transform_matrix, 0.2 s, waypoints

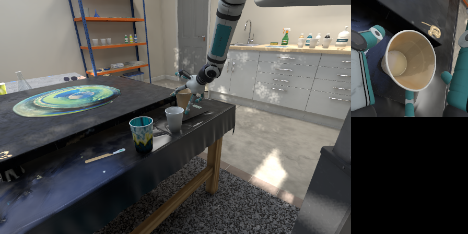R 198 -771 124, 42 -64 -65, -89 -43 -15, 127, tips 0 -72 147, 113 -37 129, 42 58 147, -42 58 147, -111 -36 131. Camera 271 168 433, -1 -90 -43, -100 2 -3
matrix: 0.182 -0.891 0.415 0.198 -0.642 -0.428 -0.636 -0.771 0.745 -0.151 -0.650 0.124; gripper: 0.127; thumb: 0.000 -0.072 0.147; index: 0.113 -0.037 0.129; middle: 0.042 0.058 0.147; ring: -0.042 0.058 0.147; little: -0.111 -0.036 0.131

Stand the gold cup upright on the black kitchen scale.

matrix: 0.183 -0.890 0.417 0.188 -0.643 -0.429 -0.634 -0.761 0.744 -0.152 -0.651 0.144; gripper: 0.146; thumb: 0.000 -0.081 0.147; index: 0.113 -0.036 0.129; middle: 0.049 0.066 0.147; ring: -0.049 0.066 0.147; little: -0.114 -0.037 0.128
